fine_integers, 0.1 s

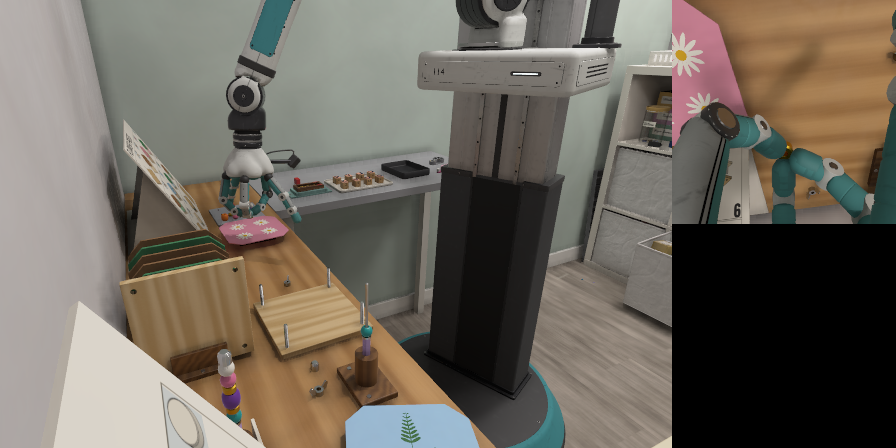R 524 -285 104, 10 2 -99, 99 13 10, 8, tips 0 -11 133, 104 -34 136, 7 10 132, -7 10 133, -104 -34 136. Camera 1028 454 444, -67 -64 -38, -68 73 -2
52358,-28458,10371,20308,23109,1242,760,0,-1120,13297,10419,-3383,13601,744,952,13242,-727,970,13266,-10425,-3408,13603

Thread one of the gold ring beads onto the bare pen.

54085,-23065,11482,20310,23145,1322,0,0,-857,13106,10389,-3365,13625,606,768,13103,-558,778,13113,-10391,-3405,13627
